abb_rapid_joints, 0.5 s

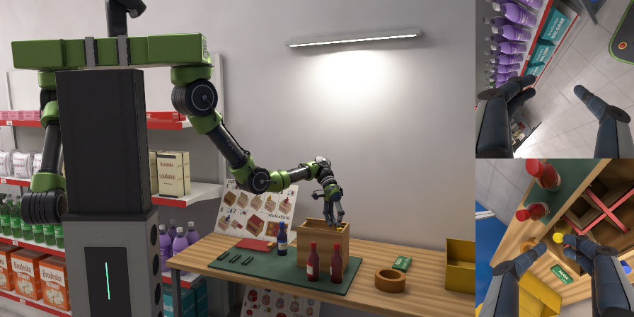R joints 51 31 65 -54 -106 -85, 326 -715 973, -21 -10 -97, 89 38 -23, 25, tips 0 -21 145, 12 21 146, -12 21 146. L joints 9 -43 142 0 -106 0, 257 246 968, 54 8 -84, -83 -12 -55, 59, tips 0 39 145, 12 -38 146, -12 -38 146. Torso joints 736. Base. Camera -1181 -481 1487, 98 10 -16, 9 -100 -3
T_ROB_R: MoveAbsJ [51.3,31.0,65.1,-53.8,-106.0,-85.3], vmax, fine, tool0;
T_ROB_R: g_MoveTo 24.6;
T_ROB_R: Set_thumb [0.0,-21.0,145.2];
T_ROB_R: Set_index [11.5,20.8,146.0];
T_ROB_R: Set_middle [-11.5,20.7,146.0];
T_ROB_L: MoveAbsJ [8.7,-43.2,142.0,-0.1,-105.7,-0.1], vmax, fine, tool0;
T_ROB_L: g_MoveTo 59.2;
T_ROB_L: Set_thumb [0.0,38.8,145.3];
T_ROB_L: Set_index [11.5,-37.6,146.4];
T_ROB_L: Set_middle [-11.5,-37.6,146.4];
Set_torso [735.7];
Set_base [0.0,0.0,0.0];

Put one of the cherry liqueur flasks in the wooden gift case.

T_ROB_R: MoveAbsJ [63.1,19.8,87.0,-40.5,-97.9,-106.8], vmax, fine, tool0;
T_ROB_R: g_MoveTo 37.1;
T_ROB_R: Set_thumb [0.0,-27.9,145.2];
T_ROB_R: Set_index [11.5,26.7,146.0];
T_ROB_R: Set_middle [-11.5,25.9,146.0];
T_ROB_L: MoveAbsJ [8.6,-43.1,142.0,-0.1,-105.8,0.0], vmax, fine, tool0;
T_ROB_L: g_MoveTo 59.7;
T_ROB_L: Set_thumb [0.0,38.7,145.1];
T_ROB_L: Set_index [11.5,-37.9,146.4];
T_ROB_L: Set_middle [-11.5,-37.9,146.4];
